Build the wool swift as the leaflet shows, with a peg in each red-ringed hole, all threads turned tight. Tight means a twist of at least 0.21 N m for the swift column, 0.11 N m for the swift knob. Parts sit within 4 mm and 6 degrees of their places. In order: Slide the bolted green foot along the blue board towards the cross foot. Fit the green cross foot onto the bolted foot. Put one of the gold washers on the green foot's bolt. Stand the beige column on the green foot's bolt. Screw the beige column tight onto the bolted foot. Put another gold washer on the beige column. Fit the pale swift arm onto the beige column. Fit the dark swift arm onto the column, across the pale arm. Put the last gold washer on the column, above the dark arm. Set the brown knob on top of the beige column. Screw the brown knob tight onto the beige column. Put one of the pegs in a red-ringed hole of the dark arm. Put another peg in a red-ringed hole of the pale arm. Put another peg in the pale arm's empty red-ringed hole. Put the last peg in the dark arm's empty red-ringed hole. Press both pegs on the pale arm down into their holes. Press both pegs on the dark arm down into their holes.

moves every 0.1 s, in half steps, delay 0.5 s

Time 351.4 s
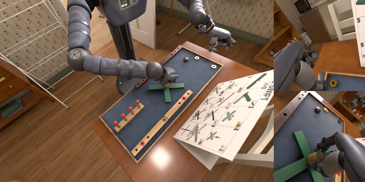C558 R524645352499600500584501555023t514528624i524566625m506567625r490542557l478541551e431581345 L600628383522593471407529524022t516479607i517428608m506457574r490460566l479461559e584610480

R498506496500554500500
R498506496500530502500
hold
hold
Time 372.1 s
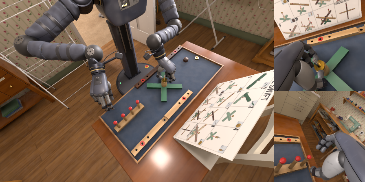C558 R456617311509594467508467406046t515516624i524578625m506577625r490540566l479539560e371571365 L522644354483596479415497553014t517474607i517435608m506456568r490459560l478460555e547623444

L500456500m500500504r500501503l501501502
L500452500m500500504r500501504l501501503
L500458500m500500503r500501503
L500466500t501500500m500500502r500500502l500500502
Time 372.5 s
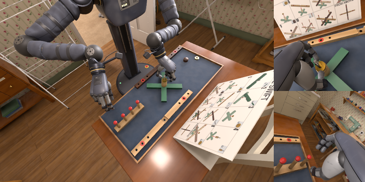C558 R456617311509594467508467406046t515516624i524578625m506577625r490540566l479539560e371571365 L522641354483596479415496553018t517477607i517432608m506456568r490459560l478460555e547622443

L500480500r500500502
Lm500500501l500500501
hold
hold
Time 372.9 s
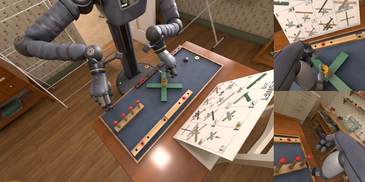C558 R456617311509594467508467406046t515516624i524578625m506577625r490540566l479539560e371571365 L522633354483596479415497553022t516479607i517427608m506456572r490460564l479461558e547620441

Lt500500501i500499502m500500501
Lt501505508i500492510m499499512
Lt501516516i501480516m498487534
Lt499527515i505473513m499456547
Lt500526508m501443536
Lt499517501i506492501m502453515
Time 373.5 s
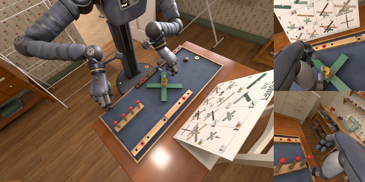C558 R456617311509594467508467406046t515516624i524578625m506577625r490540566l479539560e371571365 L522629354483596479415496553022t517479607i516427608m506456574r490460566l478461559e547619439

Lt498507499i504496499m502476501
Lt498503499i502497499
hold
R508496498500496502500t501503500 L500498500t499491501i500507500m500508500
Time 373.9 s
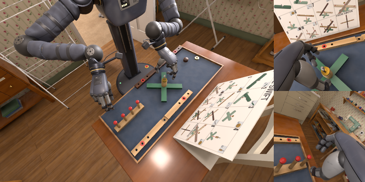C558 R456617311509594467508467406046t515516624i524578625m506577625r490540566l479539560e371571365 L522629354483596479415496553082t517505624i520398625m505418624r490460566l478461559e547619439

R522492492504488502500t501511499i499496500m500496499r500501499l500500499 L500496500t500489501i500511500m500512500
R544492483504480502500t500503500i500499500m500499500r500501500l500501500e522504482 Lt500487501i500511500m500512500
R564494475500474504500t501510499i499495500m500495500r500500499l500500499 Lt500488500i500510500m500512500
R579500471496470504500t500496501i500499501m500499501r500500501l500500501 Lt500488500i500511500m500512500
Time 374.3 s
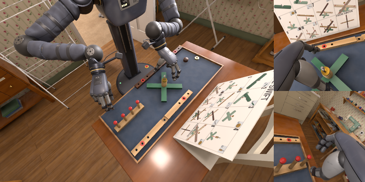C558 R456617311509594467508467406046t515516624i524578625m506577625r490540566l479539560e371571365 L522629354483596479415496553096t515512623i524397625m507394625r490460566l478461559e547619439

R587510470492470502500 L502498500t500488500i500511500m500512500
R589518468492472502500 Lt500488500i500511500m500512500
R587526468498472502500 Lt500489500i500506500m500511500
R583534469506472500500 L502498492498502496500t500497500i500506500m500505500e508492494
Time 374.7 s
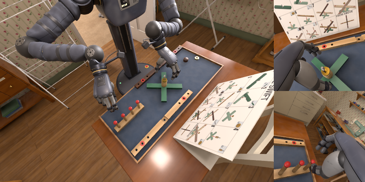C558 R463616308510595470519469407038t515522624i524575625m506575625r490541566l479539559e373571363 L522629354483596479415497553077t515499624i523409626m507407625r490460566l478461559e547619438

R579542467516472500500 L506496476492506492500t500498500m500503500
R571552467528472500500 L511498460490508490500
R563564469538474497500 L513500452490508490500t500494499i500503499m500504499r500500498l501499499
R550570475540476495500 L513502448490508492500t500499500i500502500m500501500r500499500l501500500
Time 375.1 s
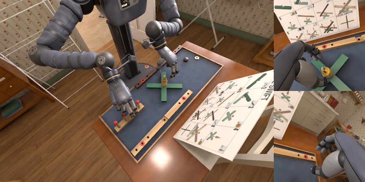C558 R482618301514594469540466415040t515519625i523574626m506574625r490540566l478539560e384579356 L522628354483596479415497553047t515484625i523423626m507423625r490460566l478461559e547619438

R534572481538480493500 L513506446492508492500t500499500i501500500r500500501
R520564486532486493500 L515508446494510494500i500499500r500500501l500500501
R512550492522490496500 L515510448496510498500
R506532496512494498500 L515514450498508500500e512474478
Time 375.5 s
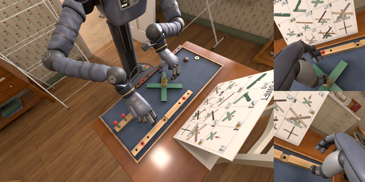C558 R499629295519598488557479421040t515519625i523574626m506574625r490540566l478539560e399583351 L524628347488596474417504556039t515481624i523427626m507427625r490460566l478461559e549617437

R502514500e512502498 L515516450500508502500e520462474
R500504500502500500500e502496498 L515522452502510504500e516464476
L513528454504510506500e510466478
L513536460504510508500e508468478
